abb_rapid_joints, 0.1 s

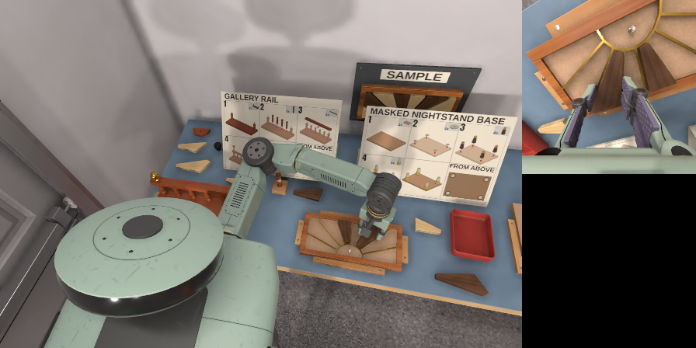R joints 6 103 81 106 77 95 93, 463 -419 47, 3 -2 -100, 44 90 -1, 40. Torso joints 610. Base. Camera -42 -269 1047, 56 19 -81, 17 -98 -12
MoveAbsJ [6.4,102.6,80.9,105.9,77.2,94.6,92.6], vmax, fine, tool0;
g_MoveTo 40.2;
Set_torso [609.6];
Set_base [0.0,0.0,0.0];

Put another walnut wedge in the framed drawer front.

MoveAbsJ [6.5,102.0,81.1,105.0,76.4,94.9,93.3], vmax, fine, tool0;
g_MoveTo 31.4;
Set_base [-0.1,0.0,0.0];
